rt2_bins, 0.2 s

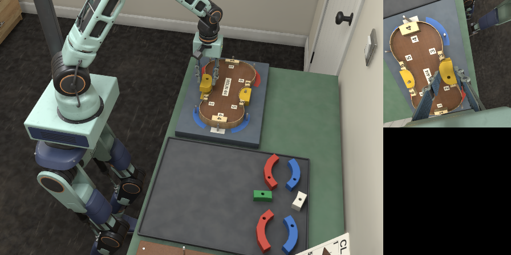R 396 291 115, 0 0 -100, -100 -1 0, 40. Base. Camera 578 -859 1150, -14 65 -75, 98 20 0

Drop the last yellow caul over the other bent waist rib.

0 128 128 125 128 128 128 201 128 128 128
